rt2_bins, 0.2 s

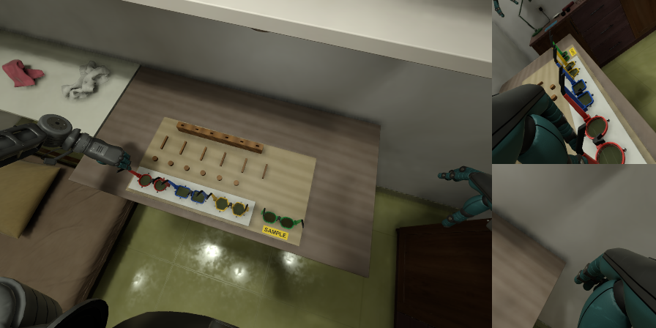R 449 -409 341, 0 0 -100, 100 0 0, 96, tips 15 -12 123, 21 106 124, 4 106 125, -13 107 122. L 328 509 129, 2 -8 -100, -5 100 -8, 2, tips 16 -34 125, 16 -58 126, 7 -45 64, -10 -43 57. Base. Head 17 69. Camera 213 17 821, 35 11 -93, 30 -96 0

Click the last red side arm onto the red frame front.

0 128 128 128 128 128 128 0 128 128 128 128 128 128 128 128 128 128 128 128 128 128 128 128 128 128 232 128 128 128 128 127 128 128 129 130 128 129 132 128 128 128 128 128
